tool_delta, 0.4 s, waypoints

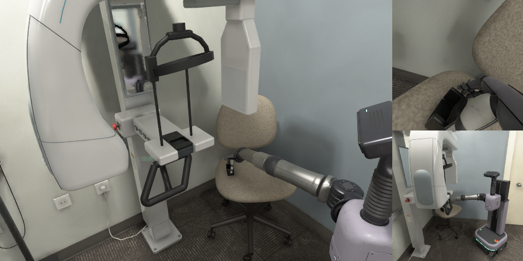R 158 906 1264, -25 97 5, -2 -5 100, 81, tips 13 -10 103, 18 89 104, 3 90 105, -11 90 102. Camera 1483, -2 46 89, 100 5 0

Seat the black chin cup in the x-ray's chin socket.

R499499511500500500500t500500500i500500500m500500500r500500500
